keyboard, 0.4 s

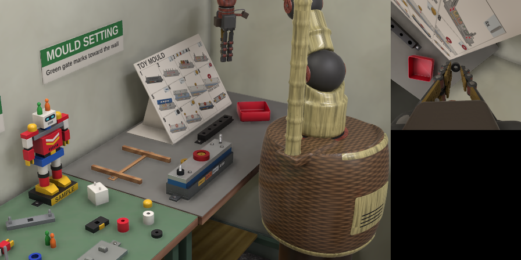R 123 811 2510, -1 100 0, -33 -1 94, 22. Base. Camera 1017, 0 42 91, 100 0 0

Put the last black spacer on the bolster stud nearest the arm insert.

> a6 r10 s93 q11 x8
